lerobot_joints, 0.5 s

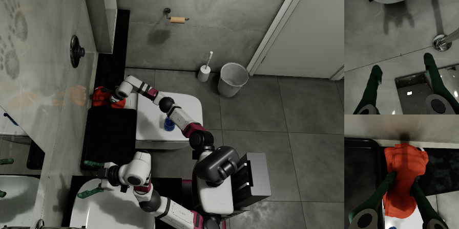R joints 43 60 52 -135 77 -5, 577 -532 321, 48 -22 -85, -30 -95 8, 25. L joints 115 5 62 2 -115 23, 560 53 785, 87 -1 -50, 4 100 4, 100. Torso joints 533. Camera 354 289 1811, -9 -44 -89, -100 0 10
{"right_j1.pos": 43.3, "right_j2.pos": 59.9, "right_j3.pos": 51.7, "right_j4.pos": -135.4, "right_j5.pos": 76.9, "right_j6.pos": -4.7, "right_grip.pos": 25, "left_j1.pos": 115.2, "left_j2.pos": 4.7, "left_j3.pos": 62.1, "left_j4.pos": 2.0, "left_j5.pos": -115.0, "left_j6.pos": 22.7, "left_grip.pos": 100, "t1.pos": 532.5}

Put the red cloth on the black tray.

{"right_j1.pos": 45.0, "right_j2.pos": 59.1, "right_j3.pos": 70.3, "right_j4.pos": -132.5, "right_j5.pos": 94.6, "right_j6.pos": 4.6, "right_grip.pos": 17, "left_j1.pos": 114.9, "left_j2.pos": 4.8, "left_j3.pos": 62.6, "left_j4.pos": 2.0, "left_j5.pos": -115.2, "left_j6.pos": 22.7, "left_grip.pos": 100, "t1.pos": 532.7}
